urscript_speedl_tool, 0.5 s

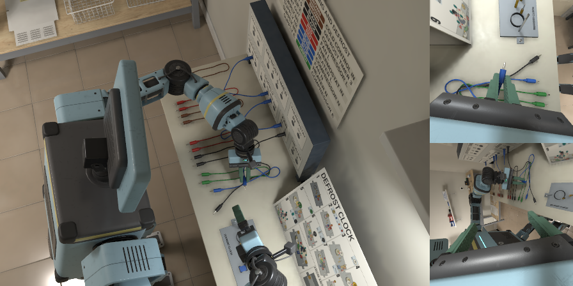R 57 1236 326, -23 55 81, 38 81 -45, 110. L 76 1542 575, 2 89 -46, -100 -1 -5, 12. Base. Camera 1623, -2 91 42, 100 2 0

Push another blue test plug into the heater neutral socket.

speedl(in_tool([0.000, 0.000, 0.000, 0.00, 0.00, 0.00]), a=5) # right
rq_move(0) # right
speedl(in_tool([-0.017, -0.097, -0.061, 0.69, 0.09, -1.28]), a=5) # left
rq_move(255) # left
set_base([0.000, 0.000, 0.000])
